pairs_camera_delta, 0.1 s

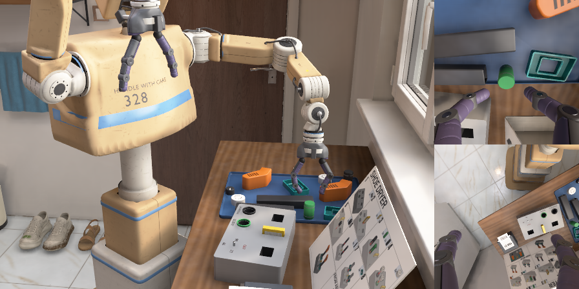R -145 -144 1058, 1 93 38, 64 -29 71, 126, tips 0 -74 146, 0 74 147. L 284 136 1490, -2 98 18, 100 3 -9, 49, tips 0 33 146, 0 -33 146. Base. Camera 1626, -1 -93 -38

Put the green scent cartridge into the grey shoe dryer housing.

R: position x=+0 y=+0 z=+0 rotation rx=+0.0 ry=+0.0 rz=-0.1 | L: position x=-1 y=+22 z=+5 rotation rx=-0.2 ry=+0.1 rz=-0.3 grip=+1 thumb thumb_x=+0 thumb_y=+0 thumb_z=+1 index index_x=+0 index_y=+0 index_z=+1 | base forward=+0 left=+0 turn_left=+0.0
